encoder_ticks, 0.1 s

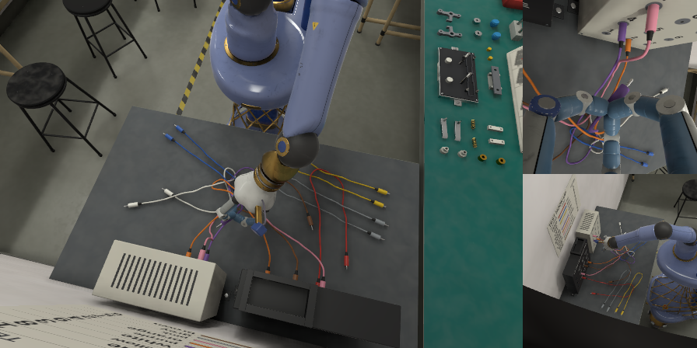R joints -53 40 -39 106 -15 31 145, 568 76 161, 36 -42 -84, -38 -88 27, 0, tips 0 -9 133, 5 2 130, -7 6 134. Torso joints 574. Base. Camera 727 165 809, -39 -7 -92, -22 98 2
1446,2506,1605,3252,1879,2401,3697,0,0,-9,133,5,2,130,-7,6,134,574,0,0,2048

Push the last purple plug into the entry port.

1405,2498,1625,3244,1856,2377,3662,2,0,4,122,-8,-5,118,12,-7,115,574,0,0,2048
